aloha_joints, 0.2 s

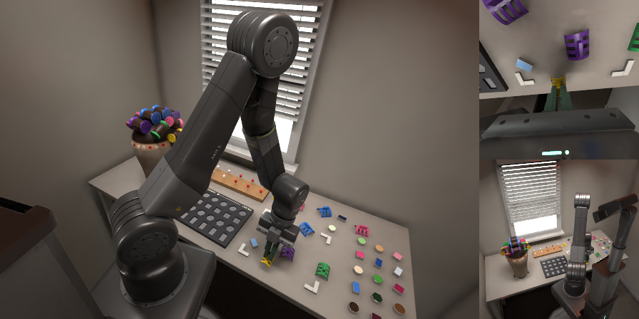R joints 43 44 114 -9 37 -19, 228 -274 55, -24 10 -97, -28 -96 -3, 6. Torso joints 433. Base. Camera -203 -259 672, 81 19 -56, 26 -96 6
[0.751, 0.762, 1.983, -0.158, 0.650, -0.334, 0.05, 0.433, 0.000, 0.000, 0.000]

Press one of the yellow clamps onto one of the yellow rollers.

[0.737, 0.673, 1.910, 0.006, 0.879, -0.489, 0.00, 0.433, 0.000, 0.000, 0.000]
